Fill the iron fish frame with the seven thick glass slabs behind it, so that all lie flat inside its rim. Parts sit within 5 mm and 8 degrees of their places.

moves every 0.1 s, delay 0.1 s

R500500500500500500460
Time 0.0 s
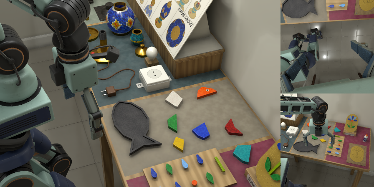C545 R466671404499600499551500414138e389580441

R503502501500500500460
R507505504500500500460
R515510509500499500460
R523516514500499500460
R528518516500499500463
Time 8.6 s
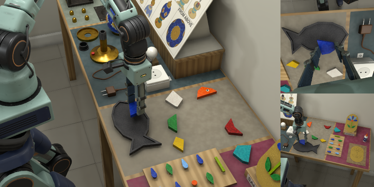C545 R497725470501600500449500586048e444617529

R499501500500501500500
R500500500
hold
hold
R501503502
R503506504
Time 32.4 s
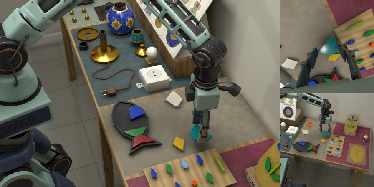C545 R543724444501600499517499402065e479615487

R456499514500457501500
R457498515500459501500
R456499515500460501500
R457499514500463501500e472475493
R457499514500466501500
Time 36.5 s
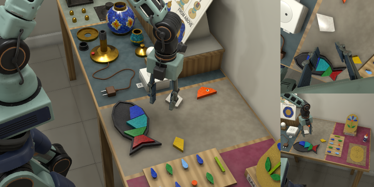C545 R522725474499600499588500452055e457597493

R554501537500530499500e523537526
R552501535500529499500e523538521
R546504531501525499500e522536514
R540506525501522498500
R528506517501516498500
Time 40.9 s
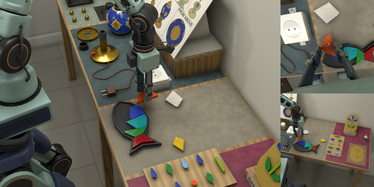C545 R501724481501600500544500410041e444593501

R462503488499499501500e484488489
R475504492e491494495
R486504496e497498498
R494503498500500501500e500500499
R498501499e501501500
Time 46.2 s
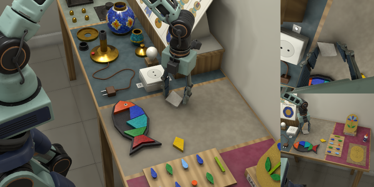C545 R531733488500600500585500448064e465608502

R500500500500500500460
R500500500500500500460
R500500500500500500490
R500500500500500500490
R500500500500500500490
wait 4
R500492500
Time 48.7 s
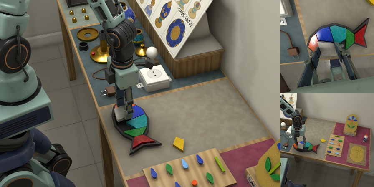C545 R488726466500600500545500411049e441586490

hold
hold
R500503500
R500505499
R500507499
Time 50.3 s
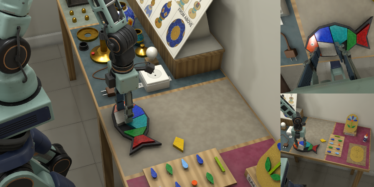C545 R488730465500600500544500410055e445588491

hold
hold
R500492500
R501485500500501500493
R506486497500504499500
R514492492500510500500
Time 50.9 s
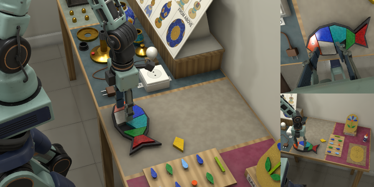C545 R488727465500600500544500410051e442587490

R525497486500518500500
R534500480500526500500
R541501475500532500500e535526514
R545501473500535500500
R547501472500537500500
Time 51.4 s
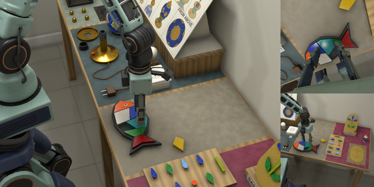C545 R503724456500600500506500400050e452594494

R548501471500537500500
R543505474500533499500
R537509478500528499500
R526508485500521499500e522523497
R516506490500513499500e513515499
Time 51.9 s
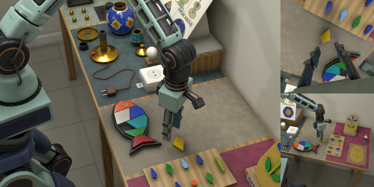C545 R526726442499600500446499416050e473611494

R508503495500507498500
R504501498
R501500500
hold
hold
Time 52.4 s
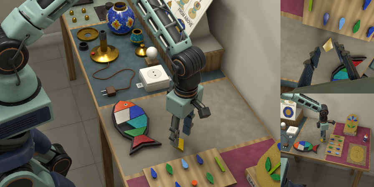C545 R531728439500600500435500424050e477616493

R500504500
R500509500
R500511499499500501500
R500509499
R500507500
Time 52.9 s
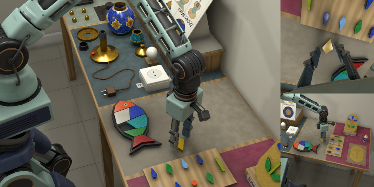C545 R531731439499600499435499424050e478617493

R500504500
R499502500
hold
R500500500
R501500500500500499460
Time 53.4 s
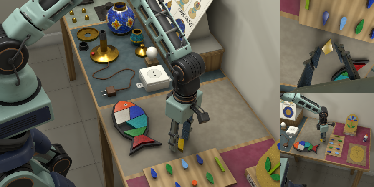C545 R531733439500600499435499424050e478618493

R500500500500500500460
R500500500500500500460
R500500500500500500462
hold
hold
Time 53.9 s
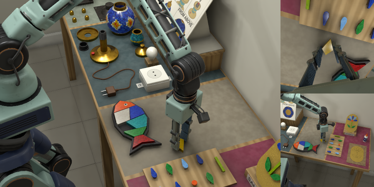C545 R531733439500600499435499424035e478618493

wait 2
R500492500
R499483500500499500500
R492478503500494500500
R482479507500488500500
R469486511500479500500e475475505
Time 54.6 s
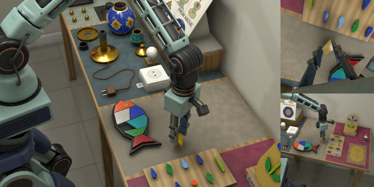C545 R528726440500600499440500420035e475614493

R458495515500471501500
R449499518500466501500
R446499519500464501500
R448501518500465501500
R453504516500468501500
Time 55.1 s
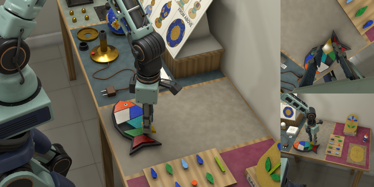C545 R504724449501600500494500400035e457596493

R465505512500476501500e479485493
R477504507500484501500e488493497
R489502504500492501500e495497499
R496501502500497501500e499499499
hold
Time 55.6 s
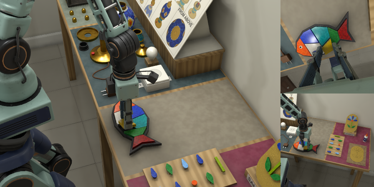C545 R490726454500600500527500404035e446588489

hold
hold
R500503499
R500506500
R500507500
R500506500
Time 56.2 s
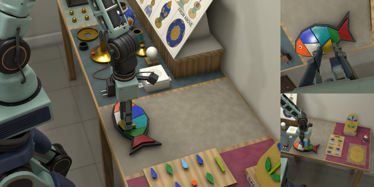C545 R490727454500600500527500404035e447589489

R500505500
R500504500
hold
hold
R500500500
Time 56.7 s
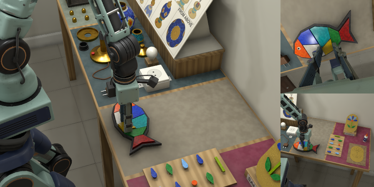C545 R490730454500600500527500404035e450590488

hold
R500500500500499500510
R500500500500499500507
hold
hold
hold
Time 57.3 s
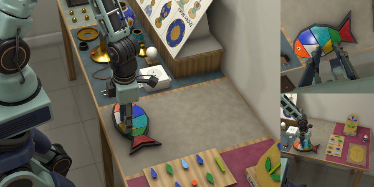C545 R490730454500600500528500404042e450590488

hold
R500493500
R500485500500500500540
R500478500500500500540
R500473501500500500540
R501470501500500500540
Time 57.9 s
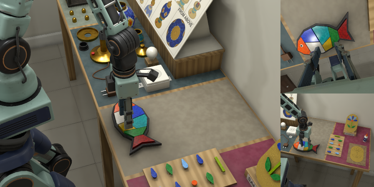C545 R490722454500600500528500404054e444587488

R501470500500500500540e475490497
R501475500500500500540e479492497
R500481501500500501540
R500487500500500501535
R501491500
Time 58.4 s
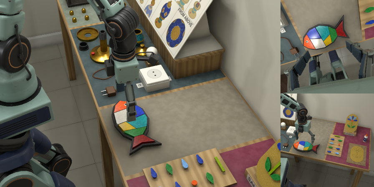C545 R490709454500600500528500404124e432582485

hold
R500499500
hold
hold
hold
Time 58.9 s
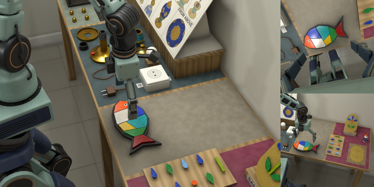C545 R490707454500600500528500404138e430581484

hold
hold
hold
hold
hold
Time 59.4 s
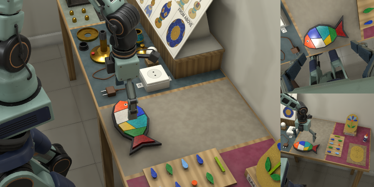C545 R490707454500600500528500404138e430581484

done
